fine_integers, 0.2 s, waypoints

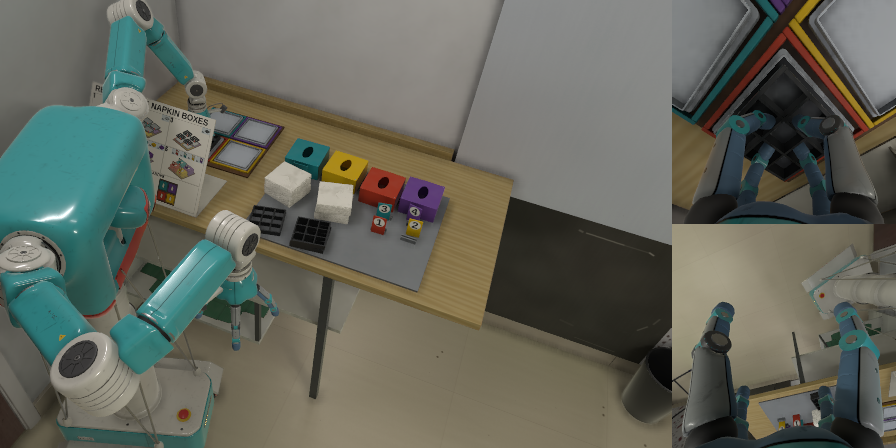R 417 -260 1136, 0 0 -100, -15 99 0, 126, tips 0 -73 124, 73 0 123, 0 73 123, -72 0 123. L 126 644 850, 0 -1 -100, 96 -28 0, 31, tips 0 21 123, 22 0 123, 0 -23 123, -23 0 123. Base. Camera 554 -893 2023, 3 71 -70, 99 5 9
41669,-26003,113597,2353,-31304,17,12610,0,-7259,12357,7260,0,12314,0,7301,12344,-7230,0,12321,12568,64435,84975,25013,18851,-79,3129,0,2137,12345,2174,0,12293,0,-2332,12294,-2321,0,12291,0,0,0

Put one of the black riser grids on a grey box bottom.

41663,-26005,113597,2355,-31303,16,12570,0,-7250,12361,7210,0,12323,0,7248,12357,-7198,0,12335,12599,64444,84962,24962,18818,-108,1744,0,2087,12294,2121,0,12238,0,-2286,12246,-2273,0,12240,1,1,-3
